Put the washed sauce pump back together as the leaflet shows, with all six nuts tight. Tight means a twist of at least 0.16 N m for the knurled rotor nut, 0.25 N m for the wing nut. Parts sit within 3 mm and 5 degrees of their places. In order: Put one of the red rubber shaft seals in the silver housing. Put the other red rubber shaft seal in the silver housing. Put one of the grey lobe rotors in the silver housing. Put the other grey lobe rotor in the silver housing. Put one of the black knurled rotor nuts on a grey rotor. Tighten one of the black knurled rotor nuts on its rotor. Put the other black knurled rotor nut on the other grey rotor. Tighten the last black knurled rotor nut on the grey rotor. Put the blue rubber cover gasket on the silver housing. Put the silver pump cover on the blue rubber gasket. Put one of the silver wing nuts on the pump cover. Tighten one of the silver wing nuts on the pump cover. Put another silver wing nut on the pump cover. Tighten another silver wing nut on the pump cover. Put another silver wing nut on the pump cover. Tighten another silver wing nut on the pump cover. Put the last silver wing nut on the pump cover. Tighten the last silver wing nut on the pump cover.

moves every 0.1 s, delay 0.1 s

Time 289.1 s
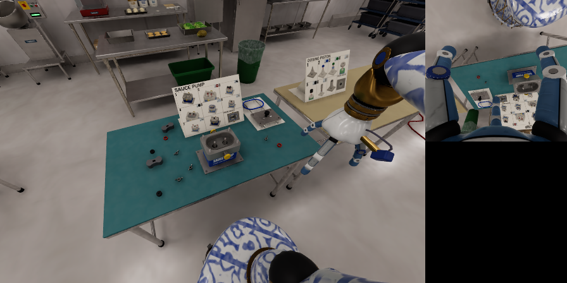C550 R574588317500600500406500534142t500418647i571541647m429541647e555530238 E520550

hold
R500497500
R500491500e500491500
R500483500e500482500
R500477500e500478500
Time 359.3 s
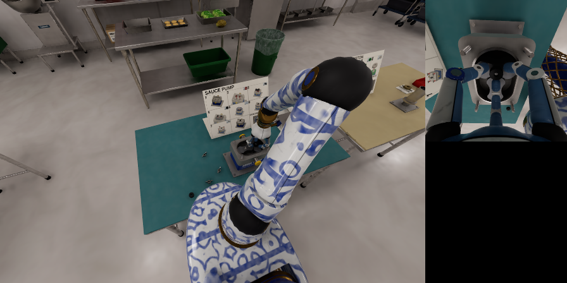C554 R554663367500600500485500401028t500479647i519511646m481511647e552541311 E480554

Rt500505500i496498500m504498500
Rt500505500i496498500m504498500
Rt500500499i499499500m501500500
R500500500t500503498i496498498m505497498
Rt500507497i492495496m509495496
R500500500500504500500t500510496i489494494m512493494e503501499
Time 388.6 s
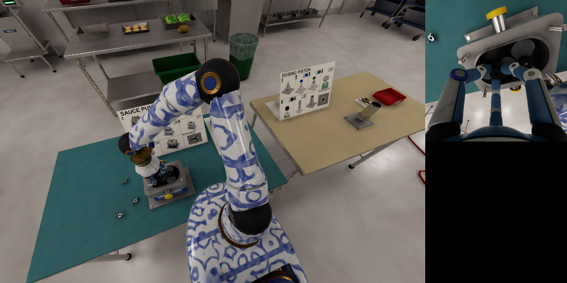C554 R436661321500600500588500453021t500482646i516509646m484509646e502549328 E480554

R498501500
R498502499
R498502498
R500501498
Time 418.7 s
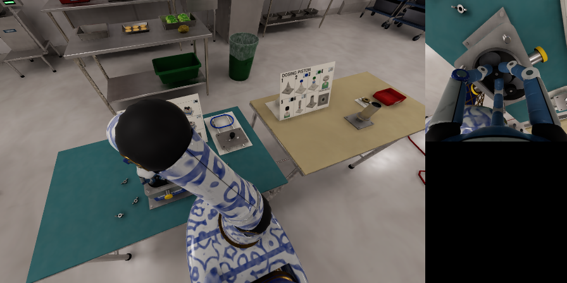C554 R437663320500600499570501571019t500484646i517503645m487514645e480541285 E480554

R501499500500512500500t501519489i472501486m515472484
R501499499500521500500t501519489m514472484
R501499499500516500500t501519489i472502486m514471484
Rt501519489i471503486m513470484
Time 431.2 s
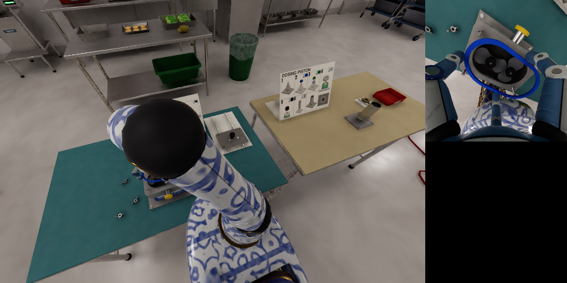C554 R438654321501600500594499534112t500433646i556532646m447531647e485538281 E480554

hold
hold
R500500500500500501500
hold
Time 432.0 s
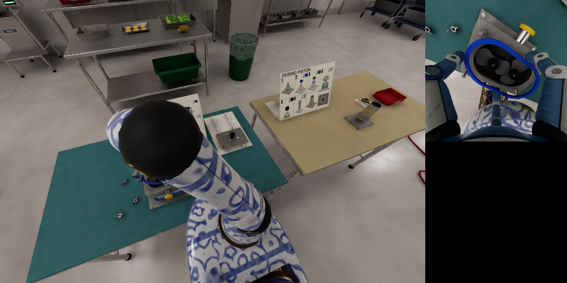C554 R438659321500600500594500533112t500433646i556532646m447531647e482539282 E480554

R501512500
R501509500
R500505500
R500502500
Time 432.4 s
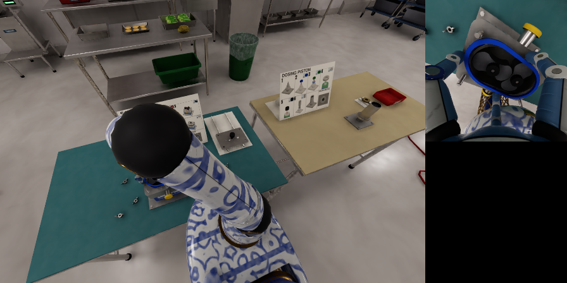C554 R439663321500600500594500533112t500433646i556532646m447531647e480541283 E480554

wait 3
Rt500501500i499500500m501500500
Rt500499500i499500500m501500500
Rt500498500i500501500m500501500
Rt500497500i500501500m499501500
Rt500497500i501501501
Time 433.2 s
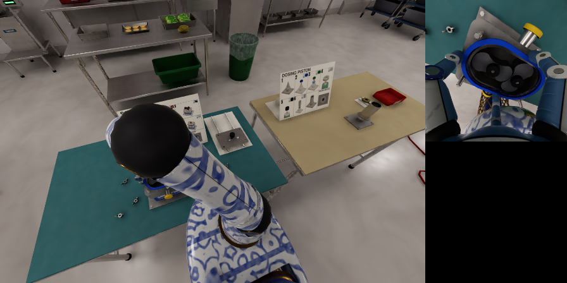C554 R439663321500600500594500533119t500431646i559533646m444532646e480541283 E480554

Rt500495500i504503501m493504500
Rt500497500i504503501m492505500
Rt500499500m494504500
Ri499500500m499501500
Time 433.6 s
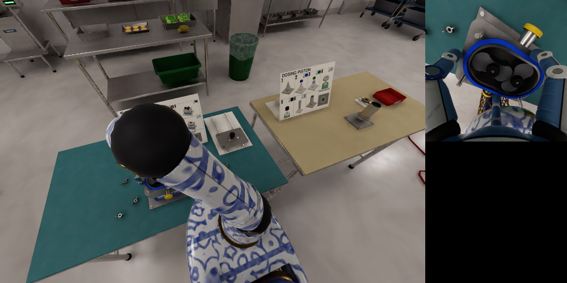C554 R439663321500600500594500533131t500426646i564537647m437537646e480541283 E480554

R499500501
R496500502500499500500
R497499500m501499500
R501499497
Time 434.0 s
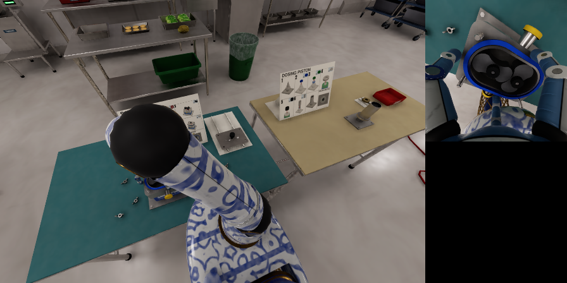C554 R438663321500600500594500534130t500427646i562536647m436537646e479541283 E480554

R504500497
R505500499
R503500502
R501500505
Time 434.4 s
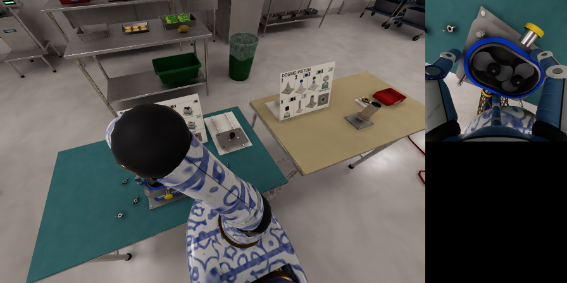C554 R439663321500600500594500534129t500427646i563536646m437536646e480541283 E480554

R499500504
R499500500
R499497497
R499492498
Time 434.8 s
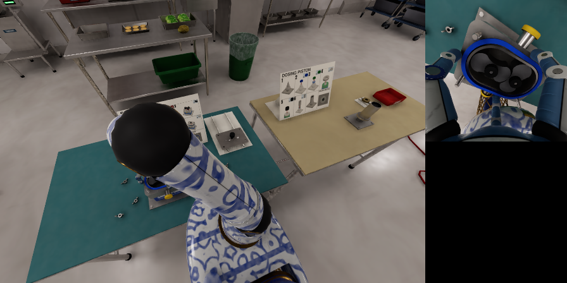C554 R439663321500600500594500534130t500427646i563536646m437536646e480541283 E480554

R499491500
R500495500
hold
R500500500
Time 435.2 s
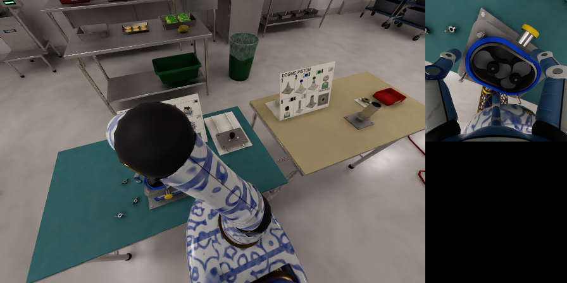C554 R438660321500600500594500534130t500427646i563536646m437536646e481540283 E480554

hold
R500503500
R500508500
R500508500
R500504500
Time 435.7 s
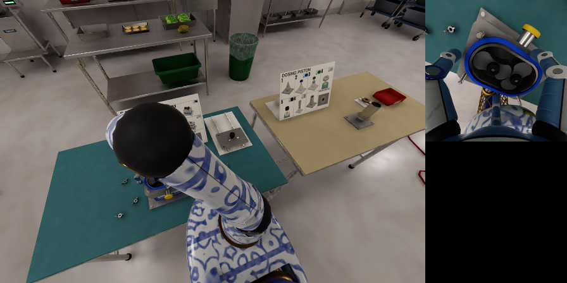C554 R438662321500600500594500534130t500427646i563536646m437536646e480541283 E480554

hold
hold
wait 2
R498500502
R497500502
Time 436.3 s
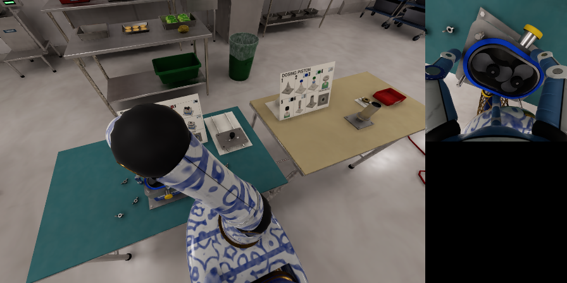C554 R438663321500600500594500534130t500427646i563536646m437536646e479541283 E480554

R500500498
R504500495
R506500496
R505500500
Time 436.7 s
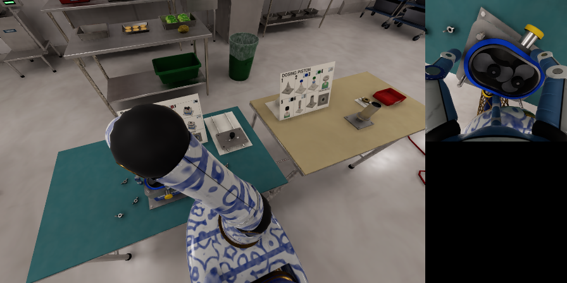C554 R439663320500600500594500534130t500427646i563536646m437536646e480541283 E480554

R501500505
R499500507
R498500503
R499498498
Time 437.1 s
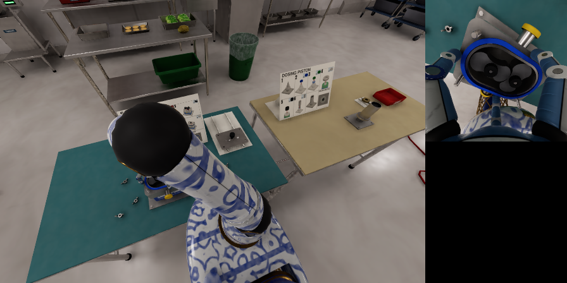C554 R439663322500600500594500534130t500427646i563536646m437536646e480541284 E480554

R499494497
R499491498
R500493499
hold
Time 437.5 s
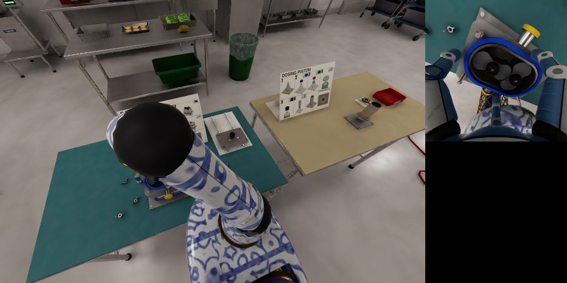C554 R439661321500600500594500534130t500427646i563536646m437536646e481540283 E480554

hold
hold
R496502500
R492505500
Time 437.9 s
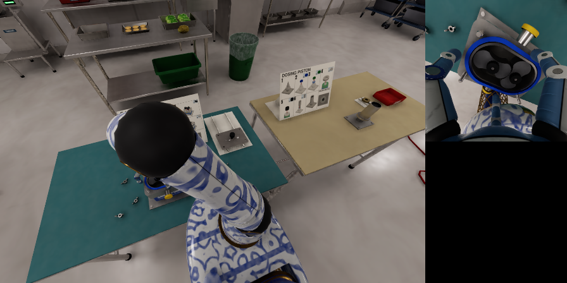C554 R438661321500600500594500534130t500427646i563536646m437536646e481540283 E480554

R491506499
R494506498
R497504497
R500501497
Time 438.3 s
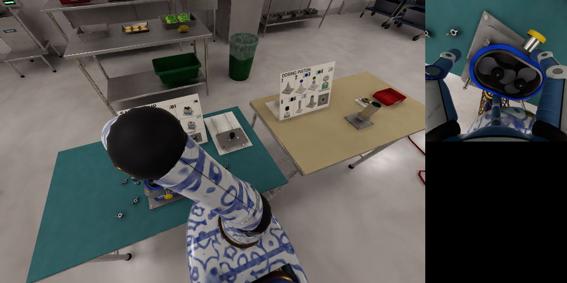C554 R435663320500600500594500534130t500427646i563536646m437536646e478542283 E480554

R501500497
R501500497
R501500498
hold
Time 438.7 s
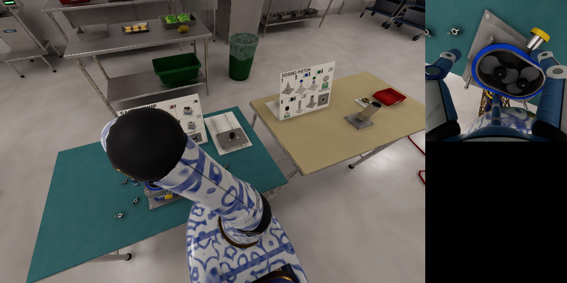C554 R435663319500600500594500534130t500427646i563536646m437536646e478542282 E480554

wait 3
R501500500
hold
Ri499500501
hold
Ri498500501
hold
R500499501
R500498502
R500495502i498500500
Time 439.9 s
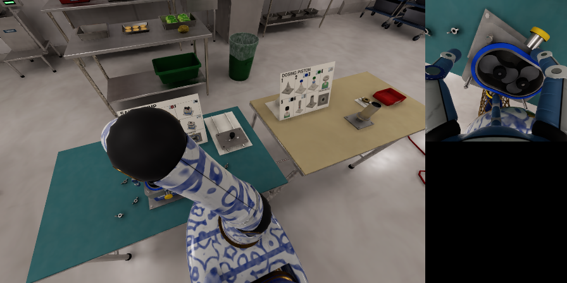C554 R436663319500600500594500534130t500427646i563536647m437536646e478542282 E480554

R500491502i500500499
R500491501
R500495500
Ri501500500
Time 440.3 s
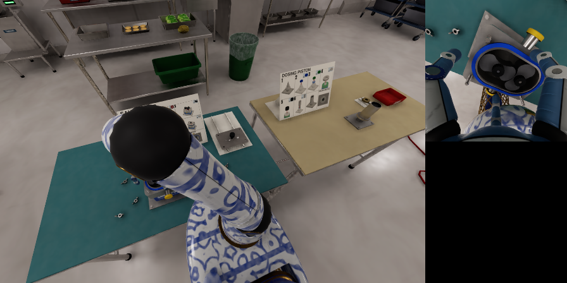C554 R436660320500600500594500534129t500427646i562536646m437536646e480540282 E480554

hold
hold
R500492500t500506500i494497500m506497500
R501485501t500512500i489494500m511494500
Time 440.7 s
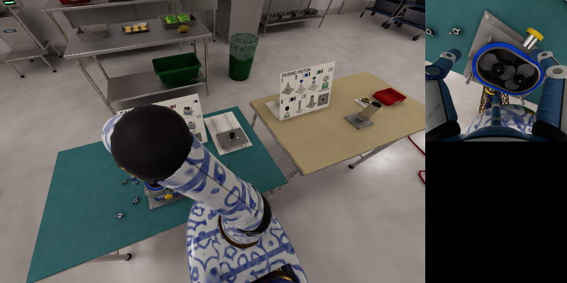C554 R436659320500600500594500534127t500428646i562535646m438535646e481540282 E480554

R507483506t500512500i489494500m511494500
R516484513t500508500i489494500m511494500
R530490526t500505500i489494500m511494500
R543496537t500504500i489494500m511494500
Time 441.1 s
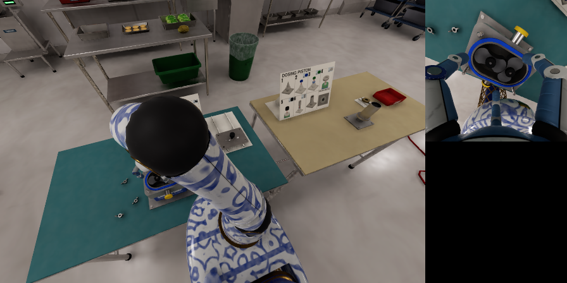C554 R443652327499600500594501534097t500441646i548528646m452528646e488536284 E480554

R548499541t500506500i489494500m511494500
R548500541t500508500i490494500m511494500
R548501541t500509500i490494500m510494500
R548503541t500509500i490494500m510494500e503503518
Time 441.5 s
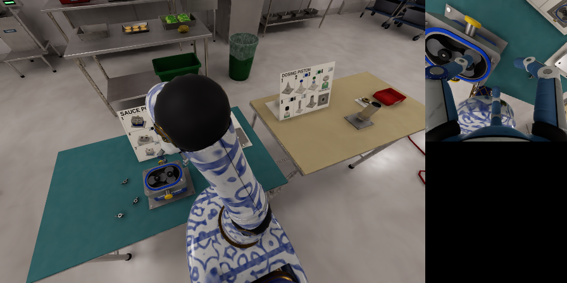C554 R464652345499600500594501534071t500450646i535520646m465520646e494535292 E480554

R547510541t500511500i491495500m509495500
R546516540t500512500i496497500m504498500
R546519539t500512500i497498500m503498500
R546520539t500502500
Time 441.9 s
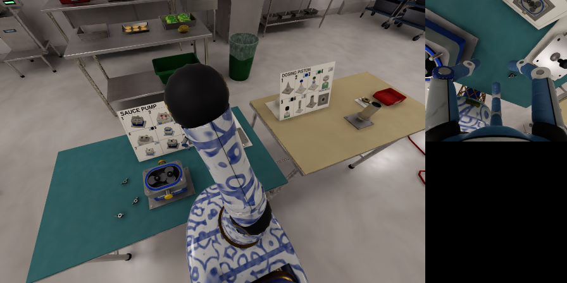C554 R485658363499600499594501534050t500464646i528516646m473516646e493539305 E480554

R546521539t500503499i492495498m508495498
R545521539t500502500i499500500m501499500
R545520539t500504500
R546520539t500503501m497502501
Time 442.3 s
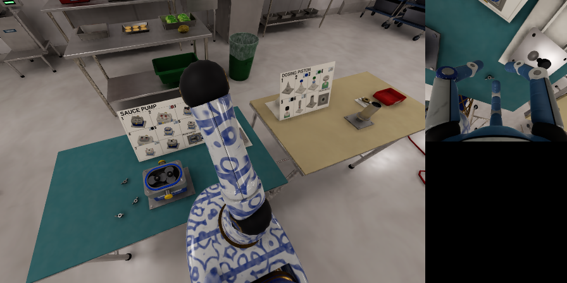C554 R506668381499600499594501534043t500467646i524514646m476514646e497548324 E480554

R545520539t500502499i497498499m503499499
R543520537t500507498i489493496m511494496
R534516530t500501500i501500500m499501500
R524511522
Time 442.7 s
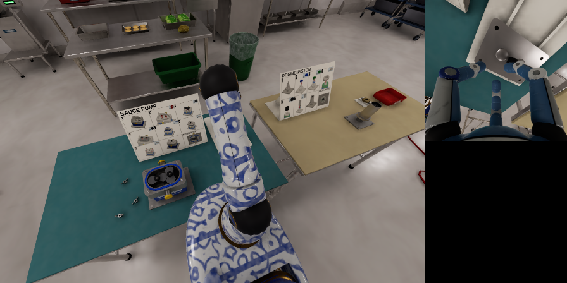C554 R524676396499600499594501534032t500472645i519511644m481511644e505559339 E480554

R512505511
R503501503i503502501
hold
hold
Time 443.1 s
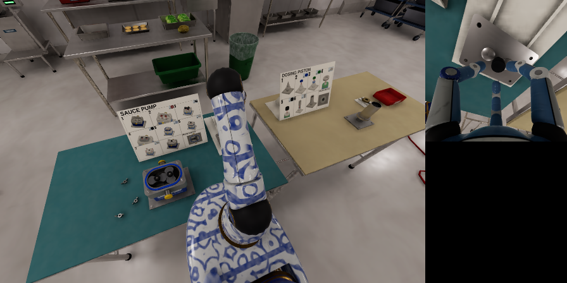C554 R527678399499600500594501534043t500470646i526515646m475515646e507562341 E480554

hold
R500500500500499500500
R500503501
R502508501500500499500
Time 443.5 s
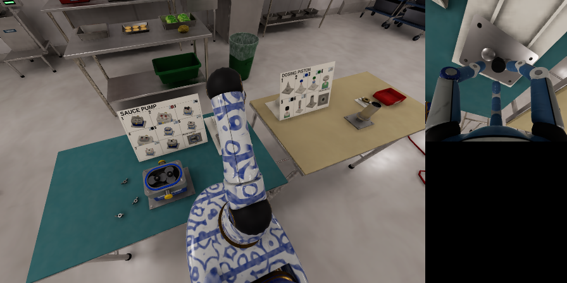C554 R527678399499600500594501535044t500470646i526515646m475515646e507562342 E480554

R503515501
R502522501
R501523501
R500517500
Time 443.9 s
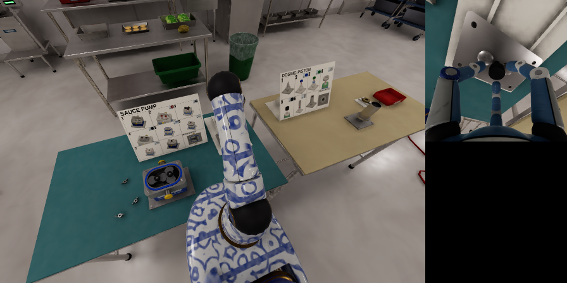C554 R528687400500600500594500535044t500470646i526515646m475515646e507567345 E480554

R500510500
hold
hold
hold
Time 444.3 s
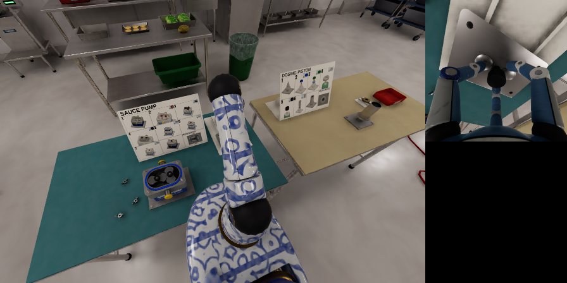C554 R528690400500600500594500535044t500470646i526515646m475515646e508569346 E480554

R500500500
Rt500502500i498499500m501499500
Rt500504500i496498500m503498500
Rt500504500
Rt500504500i496498500m503498500
Rt500504500i496498500m503498500
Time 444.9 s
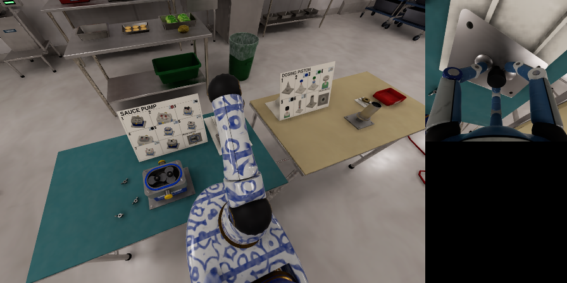C554 R528690400500600500594500535036t500474646i522513646m477513646e508569346 E480554

Rt500504500i496498500m503498500
Rt500504500i496498500m503498500
Rt500504500i496498500m503498500
Rt500504500i496497500m503498500
